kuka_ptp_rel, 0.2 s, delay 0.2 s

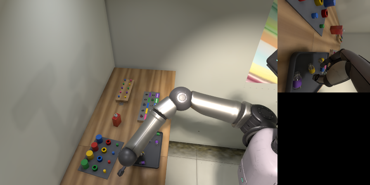R joints 105 10 48 76 -89 -100 101, 504 -135 38, -47 -32 -82, 57 -82 0, 13, tips 13 21 105, 12 58 106, 5 36 62, -8 33 56. Torso joints 757. Base. Camera 360 412 889, 18 -73 -66, -98 -18 -6

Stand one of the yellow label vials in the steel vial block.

PTP_REL {A1 -0.01, A2 -0.13, A3 -0.33, A4 0.24, A5 -0.10, A6 0.39, A7 -0.09}
GRIP(13.0)
